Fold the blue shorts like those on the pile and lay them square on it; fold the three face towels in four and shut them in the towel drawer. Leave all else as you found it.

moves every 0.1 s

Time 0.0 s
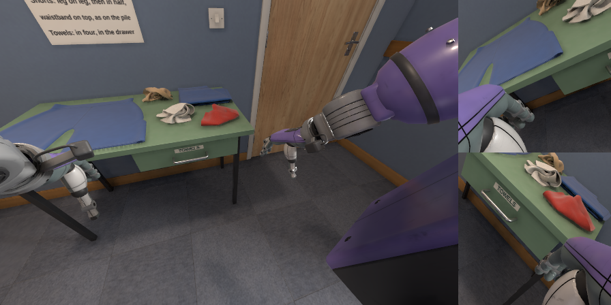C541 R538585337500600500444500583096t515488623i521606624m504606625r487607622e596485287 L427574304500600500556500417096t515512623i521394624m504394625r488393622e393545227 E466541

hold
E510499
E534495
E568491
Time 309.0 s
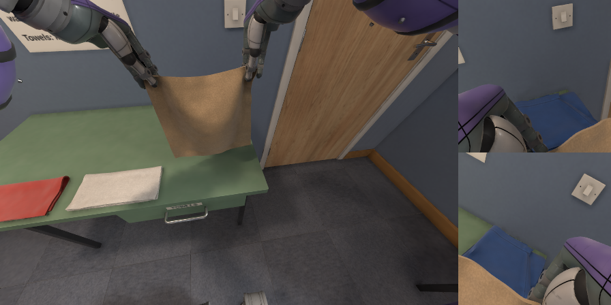C549 R512538342486599498486500599000t515538626i519551626m504549626r488547622e591517299 L462537335542590506515500401000t515463626i521448626m505449627r487453622e402549278 E491549

hold
hold
hold
hold
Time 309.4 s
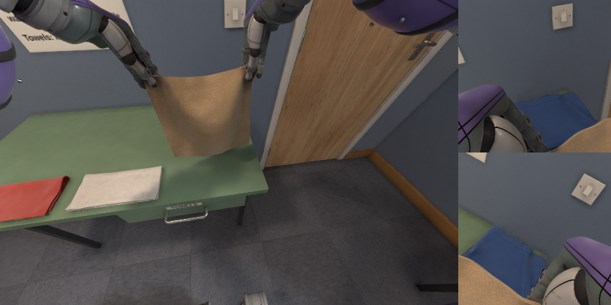C549 R512538342486599498486500599000t515538626i519551626m504549626r488547622e591517299 L462537335542590506515500401000t515463626i521448626m505449627r487453622e402549278 E491549

R501501495 L501501496e497497498
R503503490499500500500 L501502491499500501500e493495495
R504504485498500499500 L500503485498500500500e490494491
R504506482497500499500 L501504481497500500500e489495490
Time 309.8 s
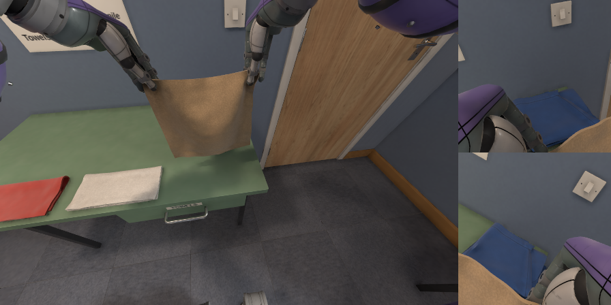C549 R513539338487599497486501599000t515538626i519551626m504549626r488547622e592517298 L462538331542591505515498401000t515463626i521448626m505449627r487453622e399547275 E491549

R504508482497500500500 L501507480497500500500e490495490
R504509482497500500500 L501508480497500500500e488495488
R504510481497500500500 L500508481497500500500e489497488
R504511481497500499500 L500510482
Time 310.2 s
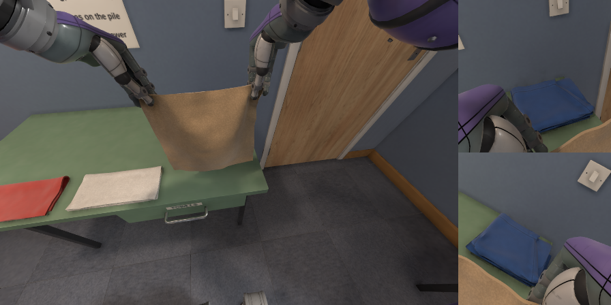C549 R514543330487599493485505599000t515538626i519551626m504549626r488547622e595518296 L462542322542591501515494401000t515463626i521448626m505449627r487453622e394545271 E491549

R504512483 L501511483498500500500
R503514485498500500500 L501513483498500500500
R503515486498500500500 L501514485498500500500
R503516486 L502515486
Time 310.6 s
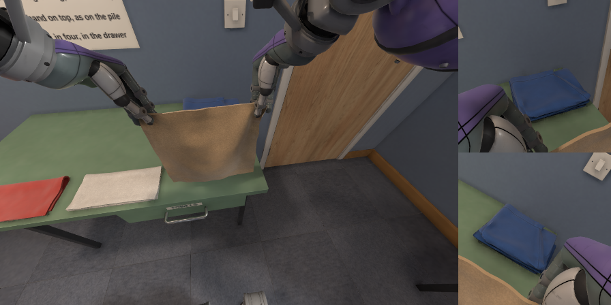C549 R516549323487599490486508599000t515538626i519551626m504549626r488547622e598521295 L463547315542591499515492401000t515463626i521448626m505449627r487453622e392548266 E491549

R502517487 L502516488
R502518489 L501517489
R502520491 L501519491
R501520492 L501520492
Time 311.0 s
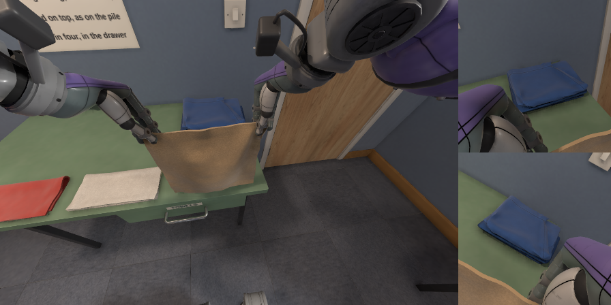C549 R517557318487599490486508599000t515538626i519551626m504549626r488547622e601525293 L464555310542591499515492401000t515463626i521448626m505449627r487453622e389552261 E491549

R501520493 L501520493
R501520494 L501520494
R500520497 L501520497
R500520502e502508499 L500520502
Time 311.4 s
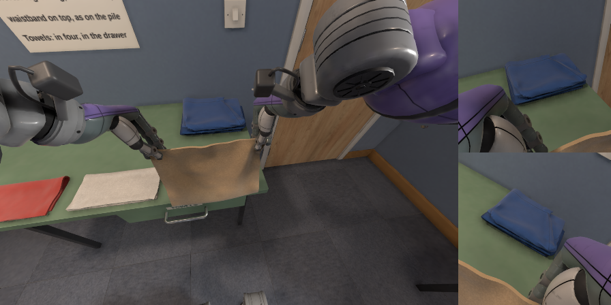C549 R517566315488599490486509599000t515538626i519551626m504549626r488547622e602529293 L464564308542591498515491401000t515463626i521448626m505449627r487453622e388556256 E491549

R499514510e500504500 L498515510
R498510517 L497510517
R496508521 L497507521
R496507521 L497507521e507509507
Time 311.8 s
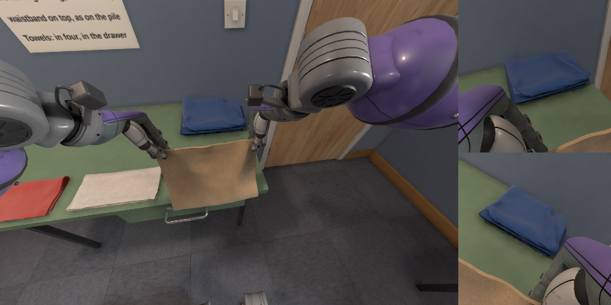C549 R516571322488599489486509599000t515538626i519551626m504549626r488547622e601531293 L463569314542591498515491401000t515463626i521448626m505449627r487453622e389559256 E491549

R497507520 L497508520500500500500
R497508520 L497508519
R497509520 L497509519
R497510519 L497510519
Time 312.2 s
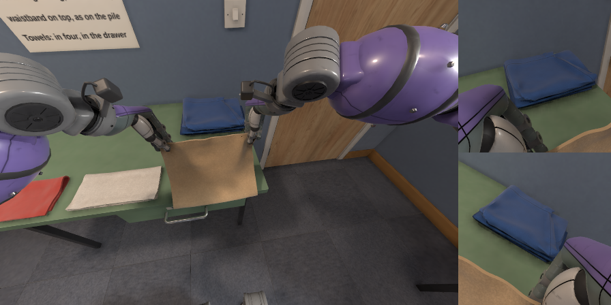C549 R515575331488599489485509599000t515538626i519551626m504549626r488547622e598533295 L462573322542591498514491401000t515463626i521448626m505449627r487453622e392562258 E491549

R497511518 L497511519501500500500
R497511518502500500500 L497511519
R498511519e496503503 L497512518502500501500
R498511519502500501500e495503503 L497511518
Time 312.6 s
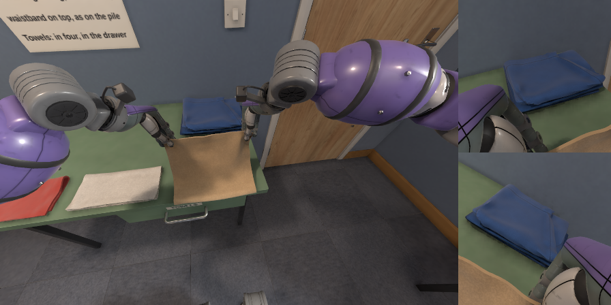C549 R514580339488599491485508599000t515538626i519551626m504549626r488547622e596536297 L460578331541591499514492401000t515463626i521448626m505449627r487453622e394565260 E491549

R497511518e496504503 L497511518502500500500
R497511518 L497511519
R497510519502500500500 L497510518502499500500
R497510519 L497509519
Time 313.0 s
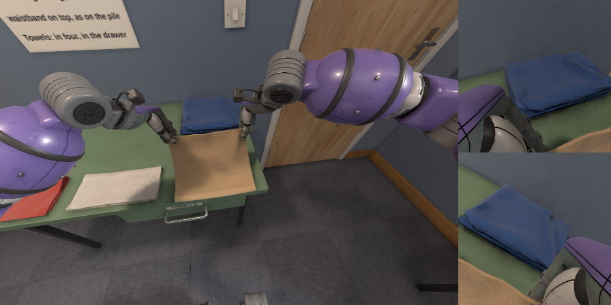C549 R512584347487599492485506599000t515538626i519551626m504549626r488547622e594538299 L459582339541591501515494401000t515463626i521448626m505449627r487453622e396567262 E491549

R497510518502501500500 L497510519502500500500
R497509519503501501500 L497509519503500501500
R497509520503500501500 L497509519503500501500
R498508518 L497508518
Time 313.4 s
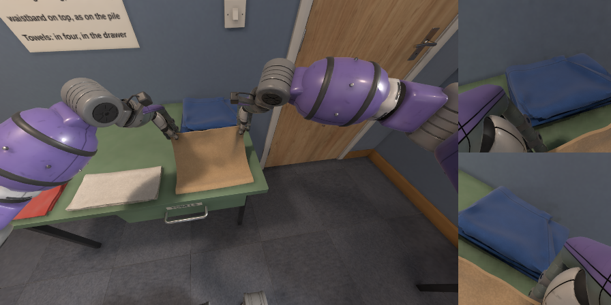C549 R511589356487599496485503599000t515538626i519551626m504549626r488547622e590540301 L458587347540591504514498401000t515463626i521448626m505449627r487453622e399568264 E491549

R498507515502500500500 L498507515502500500500
R498505511 L498505511
R499502505 L499502506
R500500501501500501500 L500500502501499500500
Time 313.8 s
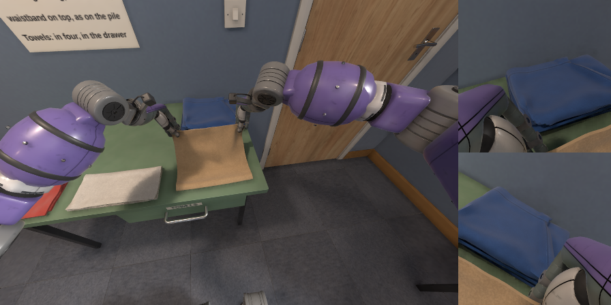C549 R511591360487599497485501599000t515538626i519551626m504549626r488547622e588542302 L457589353540591505514499401000t515463626i521448626m505449627r487453622e401569266 E491549

R500500500
hold
hold
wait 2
R500500502 L499500502
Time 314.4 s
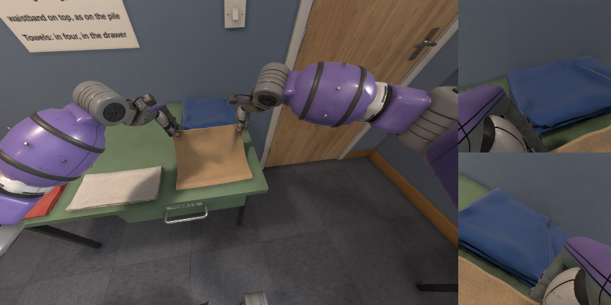C549 R510591360486599498485500599000t515538626i519551626m504549626r488547622e588542302 L457589353540591506515500401000t515463626i521448626m505449627r487453622e401569266 E491549

R499500504 L499500504
R499500507 L499500506
R499500509 L498500508
R499500509 L498500509
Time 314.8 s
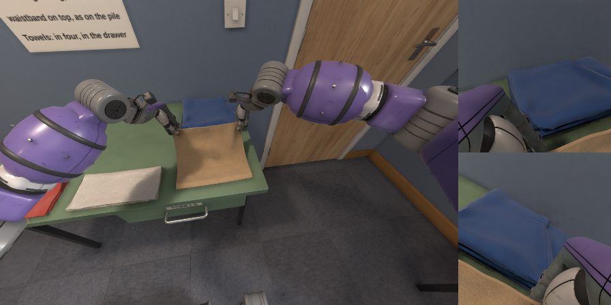C549 R510591363486599498485500599000t515538626i519551626m504549626r488547622e587542303 L457589355540591506515500401000t515463626i521448626m505449627r487453622e402569267 E491549

R499500509e495496503 L498500509
R499500509 L498500509
R499499508 L498500508
R499500507 L499500507
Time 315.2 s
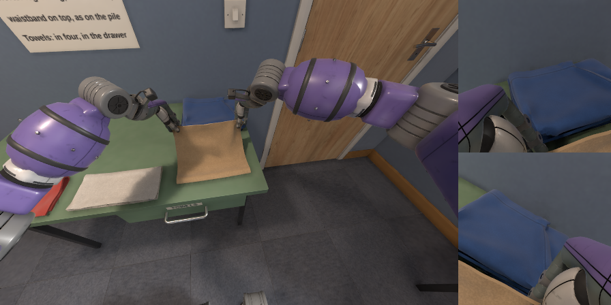C549 R510591367486599498485500599000t515538626i519551626m504549626r488547622e585541304 L456589359540591506515500401000t515463626i521448626m505449627r487453622e404568270 E491549

R499499506 L499500505
R500500503
hold
hold
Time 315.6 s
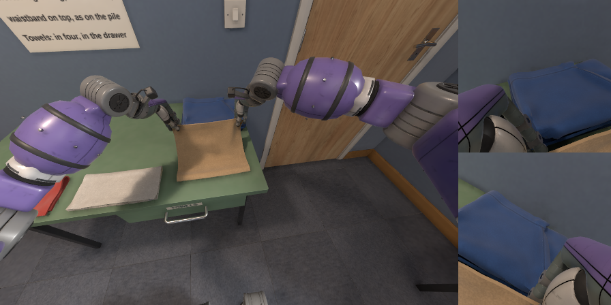C549 R510591369486599498485500599000t515538626i519551626m504549626r488547622e584542304 L456589360540591506515500401000t515463626i521448626m505449627r487453622e404568270 E491549

hold
hold
hold
hold
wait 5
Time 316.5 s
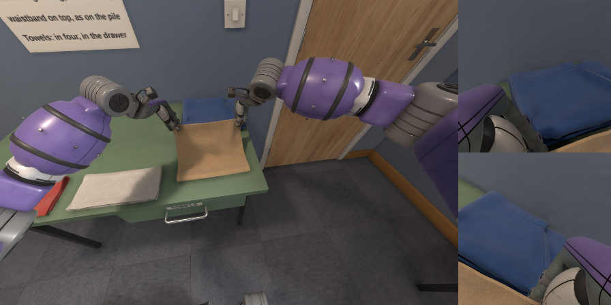C549 R510591369486599498485500599000t515538626i519551626m504549626r488547622e584542304 L456589360540591506515500401000t515463626i521448626m505449627r487453622e404568270 E491549

L500500501
hold
L500500500
hold
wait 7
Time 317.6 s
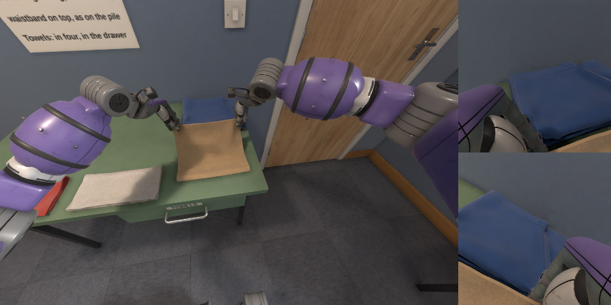C549 R510591369486599498485500599000t515538626i519551626m504549626r488547622e584542304 L456589360540591506515500401000t515463626i521448626m505449627r487453622e404568270 E491549

R500493497 L501493497
R501485493 L501485493
R502476488 L502476488
R502471484 L503471484e491487500
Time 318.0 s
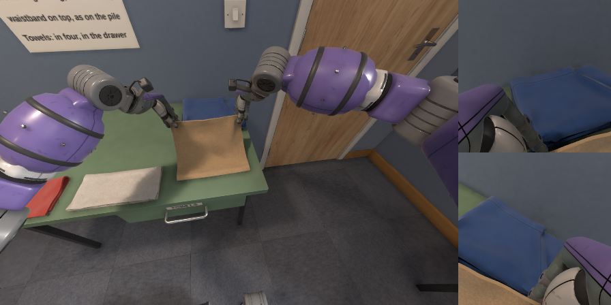C549 R510583365486599498485500599000t515538626i519551626m504549626r488547622e586539303 L456581357540591506515500401000t515463626i521448626m505449627r487453622e403566270 E491549

R502469481 L504469482
R503470480 L504470480
R503472479e509484495 L504471479
R503473477499500499500e508482495 L504473478499501500500
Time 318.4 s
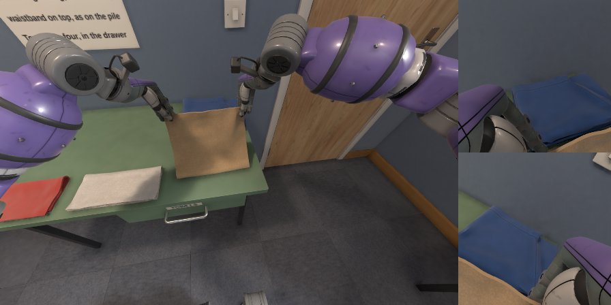C549 R511570355486599498485500599000t515538626i519551626m504549626r488547622e590533301 L458568348540591506515500401000t515463626i521448626m505449627r487453622e399561269 E491549

R504473476498500499500 L503473476498501500500
R504475476497500499500 L504475475497500500500
R504476474496500499500 L505476473496500499500
R504479472495500500500 L504478472496500499500
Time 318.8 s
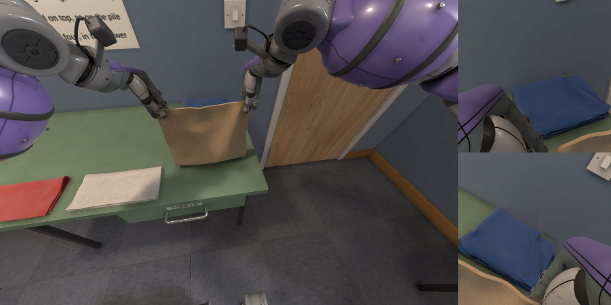C549 R513560344487599494486504599000t515538626i519551626m504549626r488547622e593527299 L460558336541591503515496401000t515463626i521448626m505449627r487453622e397556269 E491549

R505485470495500499500 L504485470495501499500
R505488467495500499500 L505489467494501499500
R505493466494500499500 L506493466494500499500
R505495466494500499500e507492494 L506494466494500499500e498497499
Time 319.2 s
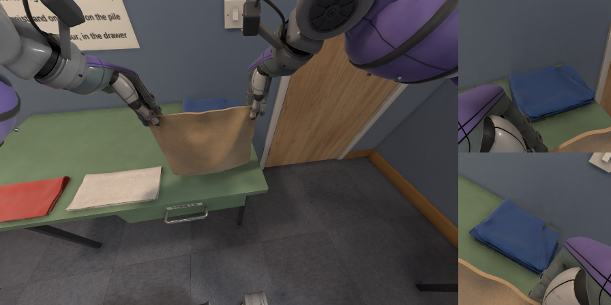C549 R515555329488598487486511598000t515538626i519551626m504549626r488547622e596525297 L462553321542591496515488402000t515463626i521448626m505449627r487453622e394553268 E491549

R505497465493500499500e507492494 L506497466493500499500e493491495
R506499466493500499500e506495494 L505499466493501499500e487483489
R505502466492500499500e505497495 L505502466493501499500e489487489
R505506467492500498500 L505506467492500499500
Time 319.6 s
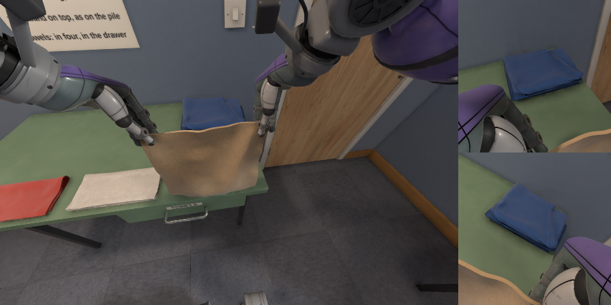C549 R517555314489597477486521597000t515538626i519551626m504549626r488547622e599522294 L464553306543589487514479403000t515463626i521448626m505450627r487453622e390548264 E491549

R504507474493500499500 L504507474493500499500
R503506482495500499500 L503506482495501499500e495496493
R501504491497500499500 L502504490497500499500e497495495
R500501497 L500501497498500500500e498497498
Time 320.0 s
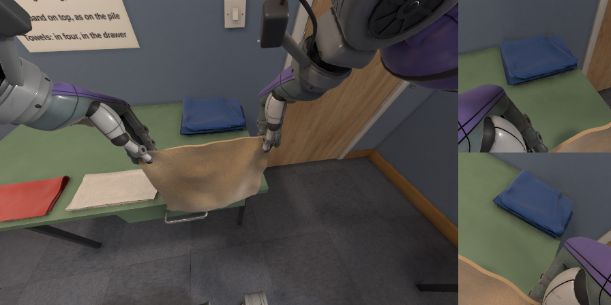C549 R518557307490595472487527595000t515538626i519551626m504549626r488547622e600522293 L465555299544588482515473405000t515463626i521448626m505450627r487453622e388547261 E491549

hold
hold
hold
hold
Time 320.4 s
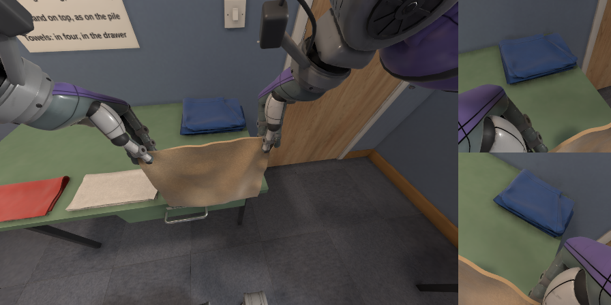C549 R518557307490595471487527595000t515538626i519551626m504549626r488547622e600522293 L465555299544588481514472405000t515463626i521448626m505450627r487453622e388547261 E491549

hold
hold
hold
hold
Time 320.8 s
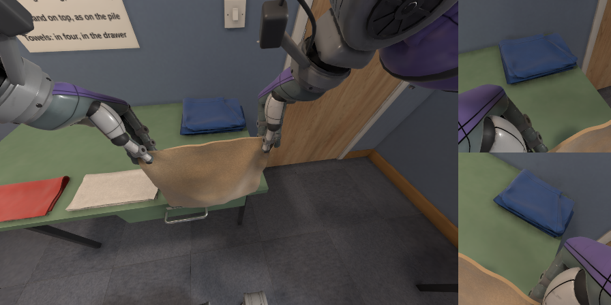C549 R518557307490595471487527595000t515538626i519551626m504549626r488547622e600522293 L465555299544588481514472405000t515463626i521448626m505450627r487453622e388547261 E491549

hold
hold
hold
hold
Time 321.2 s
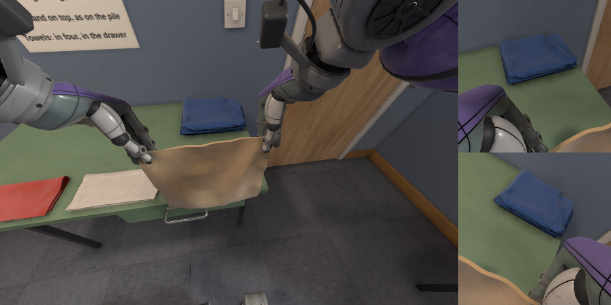C549 R518557307490595471487527595000t515538626i519551626m504549626r488547622e600522293 L465555299544588481514472405000t515463626i521448626m505450627r487453622e388547261 E491549

hold
hold
hold
hold
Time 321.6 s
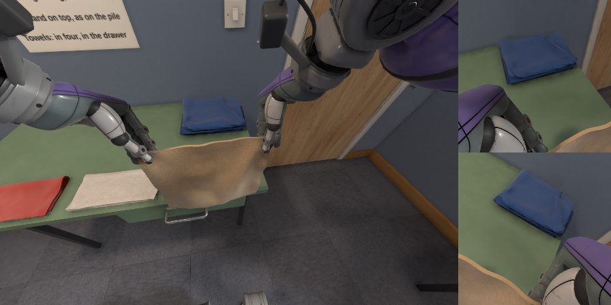C549 R518557307490595471487527595000t515538626i519551626m504549626r488547622e600522293 L465555299544588481514472405000t515463626i521448626m505450627r487453622e388547261 E491549

hold
hold
hold
hold
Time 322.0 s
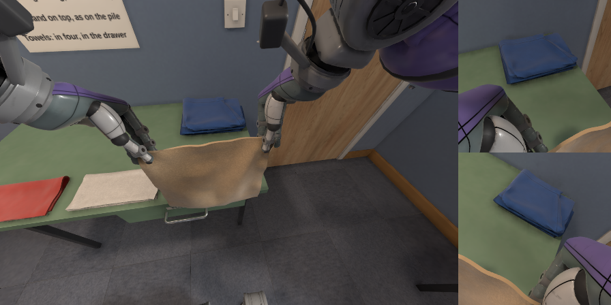C549 R518557307490595471487527595000t515538626i519551626m504549626r488547622e600522293 L465555299544588481514472405000t515463626i521448626m505450627r487453622e388547261 E491549

hold
hold
hold
hold
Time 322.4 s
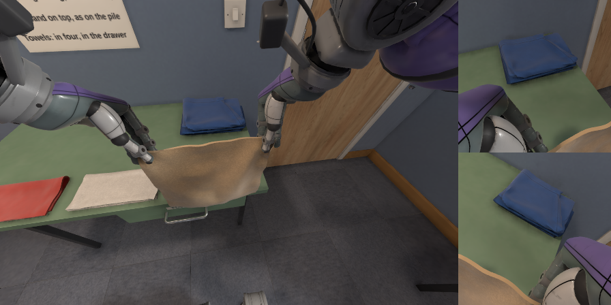C549 R518557307490595471487527595000t515538626i519551626m504549626r488547622e600522293 L465555299544588481514472405000t515463626i521448626m505450627r487453622e388547261 E491549

hold
hold
hold
hold
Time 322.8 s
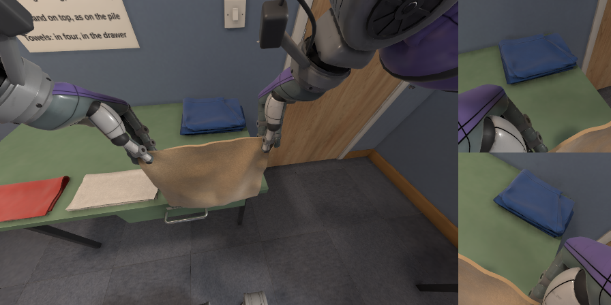C549 R518557307490595471487527595000t515538626i519551626m504549626r488547622e600522293 L465555299544588481514472405000t515463626i521448626m505450627r487453622e388547261 E491549

hold
hold
hold
hold
hold
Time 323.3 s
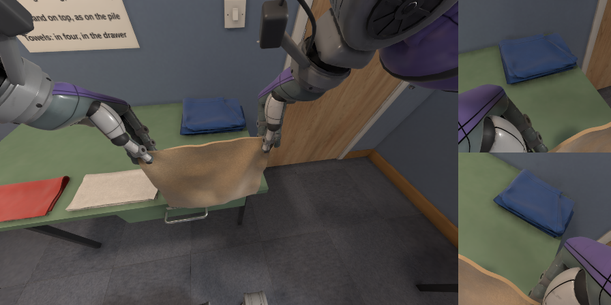C549 R518557307490595471487527595000t515538626i519551626m504549626r488547622e600522293 L465555299544588481514472405000t515463626i521448626m505450627r487453622e388547261 E491549

R500505498499500500500 L501505498
R501510495498500500500 L501511495499500500500
R501516494498500500500 L501517494497500499500
R501522494498500500500 L501521494
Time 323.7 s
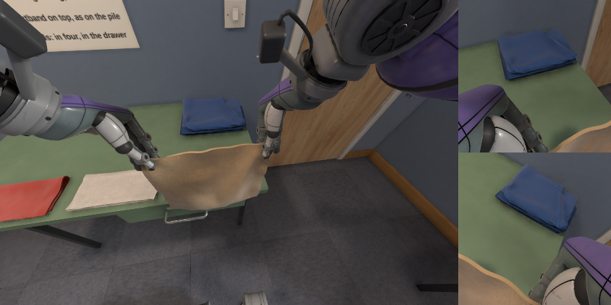C549 R519561305490595469487529595000t515538626i519551626m504549626r488547622e601524293 L465559297544587479514470406000t515463626i521448626m505450627r487453622e387549259 E491549

R500524497 L500524497499500500500
R500524501 L500524500
R500524504 L499524504
R499522507502500500500 L499522507502500500500
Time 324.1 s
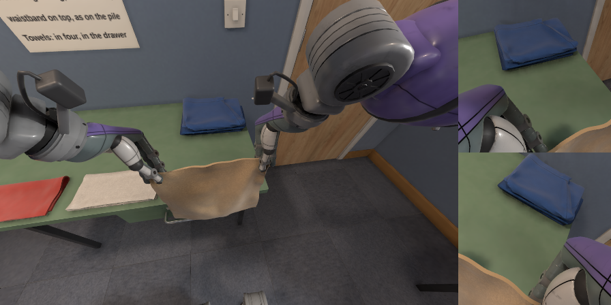C549 R519572305490594468486530594000t515538626i519551626m504549626r488547622e602530293 L465570297544587478514469406000t515463626i521448626m505450627r487453622e386554254 E491549

R498515513504500500500 L498515514504500501500
R497506519505500501500 L496506520505500501500
R497503523505500501500e497500502 L496503523506500501500
R496501524506500501500e499499502 L497501523506499501500
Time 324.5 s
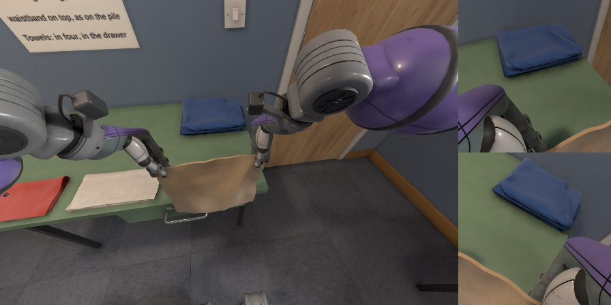C549 R518576313490596474486524596000t515538626i519551626m504549626r488547622e601532293 L464574305543589484514476404000t515463626i521448626m505450627r487453622e387557254 E491549

R496501524506500501500 L497501523506499501500
R497502524505500501500 L496502524505500501500
R496503523505500501500 L496504524505500500500
R496504523505500501500 L496504523505500500500
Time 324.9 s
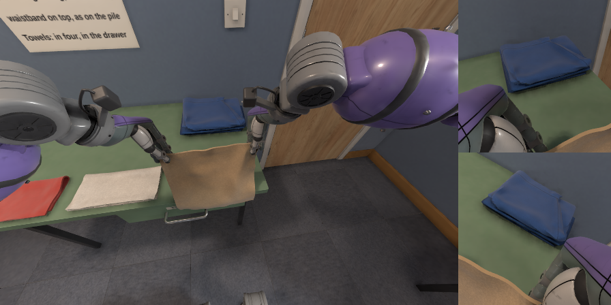C549 R516577323489598482486517598000t515538626i519551626m504549626r488547622e599533295 L463575316543590491514483402000t515463626i521448626m505450627r487453622e389559256 E491549

R496506523504500501500 L496506523504500501500
R497507522504500501500 L497507523504500501500
R497507522504500501500 L497507522504499501500
R497508522504500500500 L496507522504499500500
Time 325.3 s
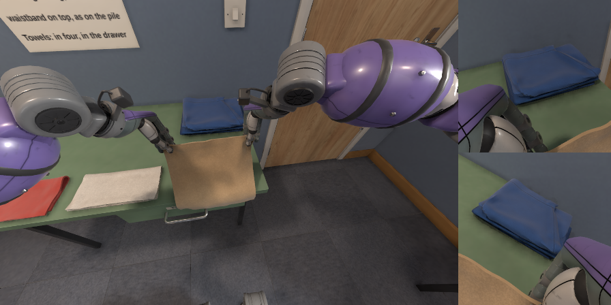C549 R514580334488598487485511598000t515538626i519551626m504549626r488547622e597535296 L461578326541591496515489402000t515463626i521448626m505449627r487453622e391561258 E491549

R496508522503500500500e493502505 L496508522503500500500
R496508523503501501500e495501504 L496509522503500500500
R497508523504501501500 L497509522504500501500
R497509522503500501500 L497509522
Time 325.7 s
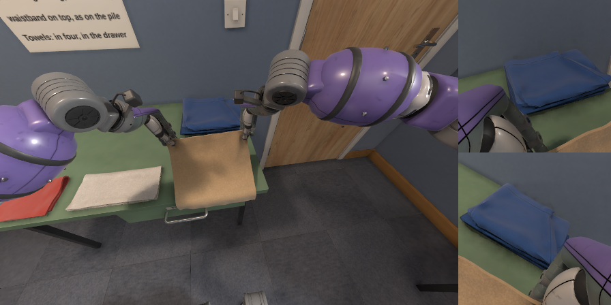C549 R513584344487599492486506599000t515538626i519551626m504549626r488547622e595537298 L460582336541591500514494401000t515463626i521448626m505449627r487453622e394563261 E491549

R497509522503500501500 L497508522503500500500
R496510522503500500500 L497509523503500500500
R496510521503500500500 L496510522503499501500e505502506
R497509521503500501500 L496510521
